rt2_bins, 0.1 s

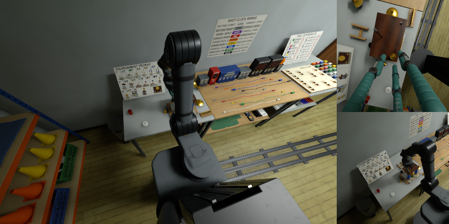R 507 -74 1007, 6 -28 -96, -60 -78 19, 43. Base. Head -17 56. Camera 7 149 1613, 53 -16 -83, -29 -96 0

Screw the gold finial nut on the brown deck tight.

0 129 126 128 144 129 117 169 128 128 128 128 128
